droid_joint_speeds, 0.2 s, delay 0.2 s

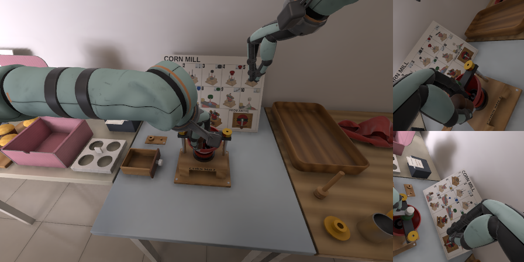R joints 149 68 -113 103 -85 63 -162, 520 -119 342, 0 0 -100, 91 42 0, 0, tips 11 35 104, 20 40 105, 5 42 105. L joints 105 48 -70 120 97 -95 103, 459 -2 205, 1 0 -100, -92 40 0, 16, tips 11 -22 104, 21 -49 105, 6 -53 105. Torso joints 195. Base. Camera 181 1 499, 73 1 -68, 1 -100 0

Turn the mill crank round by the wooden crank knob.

[0.00, 0.00, 0.00, 0.00, 0.00, 0.00, 0.00, 1.00, 0.000, 0.000, 0.000, 0.000, 0.000, 0.000, 0.000, 0.000, 0.000, 0.20, -0.17, -0.18, -0.06, 0.06, -0.19, 0.55, 0.98, 0.000, 0.000, 0.000, 0.000, 0.000, 0.000, 0.000, 0.000, 0.000, 0.000, 0.000, 0.000, 0.00]
